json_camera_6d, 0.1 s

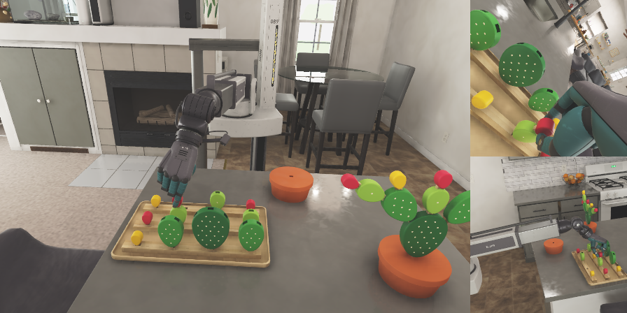R -141 104 719, -28 88 39, -8 38 -92, 2, tips 14 30 122, 16 62 122, 7 33 70, -7 29 65, -17 31 57. Base. Camera 507, 2 -90 -43
{"arm": {"position": [-0.141, 0.104, 0.719], "rotation": [0.957, 0.288, 0.038, -0.079, 0.384, -0.920], "gripper": 0.002, "thumb": [0.014, 0.030, 0.122], "index": [0.016, 0.062, 0.122], "middle": [0.007, 0.033, 0.070], "ring": [-0.007, 0.029, 0.065], "little": [-0.017, 0.031, 0.057]}, "base": [0.000, 0.000, 0.000]}

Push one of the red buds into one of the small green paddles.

{"arm": {"position": [-0.138, 0.090, 0.713], "rotation": [0.957, 0.288, 0.038, -0.079, 0.383, -0.920], "gripper": 0.006, "thumb": [0.015, 0.027, 0.121], "index": [0.015, 0.066, 0.123], "middle": [0.007, 0.033, 0.072], "ring": [-0.008, 0.029, 0.066], "little": [-0.016, 0.031, 0.057]}, "base": [0.000, 0.000, 0.000]}
